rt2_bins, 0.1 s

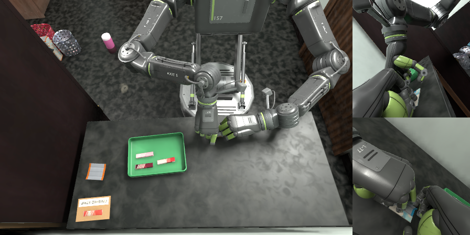R 535 -69 790, -13 1 -99, 99 4 -13, 28, tips 16 16 107, 16 75 107, 6 44 75, -10 40 66, -21 39 60. L 536 -34 790, 11 -59 -80, -14 78 -60, 0, tips 21 -44 80, 18 -48 125, 6 -43 74, -10 -40 67, -22 -39 60. Base. Camera 843 -110 1512, -44 -11 -89, -7 99 -9

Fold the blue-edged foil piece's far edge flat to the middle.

0 126 128 128 128 128 128 181 128 128 128 128 129 127 128 128 128 128 128 128 128 128 128 128 128 128 128 128 128 255 128 128 128 128 127 128 128 128 128 128 128 128 128 128 128 128 128 128
